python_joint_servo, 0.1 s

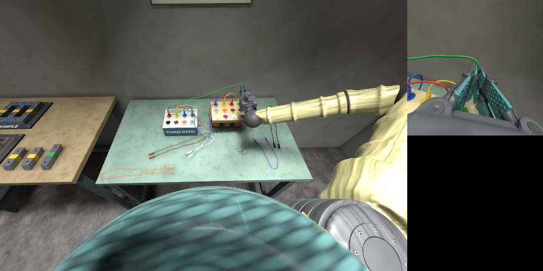R joints 105 69 42 123 -24 72 120, 754 -442 277, 97 -24 -4, -24 -97 4, 6. Torso joints 790. Base. Head -16 53. Camera 120 -24 810, 58 -16 -80, -28 -96 0
arm.servo_j([1.834, 1.211, 0.726, 2.151, -0.425, 1.255, 2.088])
arm.gripper.move(0.006)
torso.move(0.790)
base.move(0.000, 0.000, 0.000)
head.move(-0.279, 0.924)

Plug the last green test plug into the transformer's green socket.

arm.servo_j([1.766, 1.190, 0.725, 2.108, -0.476, 1.274, 2.189])
arm.gripper.move(0.000)
head.move(-0.278, 0.924)
